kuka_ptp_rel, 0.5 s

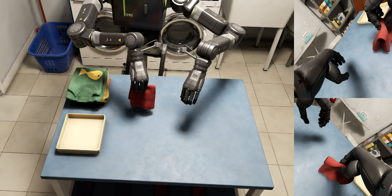R joints 81 3 -75 85 47 -81 53, 516 120 153, 0 0 -100, 91 40 0, 4, tips 15 32 125, 21 52 126, 3 50 126, -13 47 122, -27 48 109. L joints 61 62 -47 100 71 -70 10, 528 326 154, 0 0 -100, -94 35 0, 35, tips 15 -22 124, 21 -72 125, 4 -72 125, -13 -73 121, -27 -75 109. Torso joints 286. Base. Camera 1389 289 1034, -68 -11 -73, -18 98 2

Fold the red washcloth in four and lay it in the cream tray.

R: PTP_REL {A1 0.13, A2 -0.19, A3 -0.09, A4 0.55, A5 -0.21, A6 -0.49, A7 0.54}
R: GRIP(0.0)
L: PTP_REL {A1 -0.35, A2 0.77, A3 0.26, A4 0.70, A5 0.36, A6 0.31, A7 0.09}
SET_base({forward 52.2, left -57.4, turn_left 3.34})
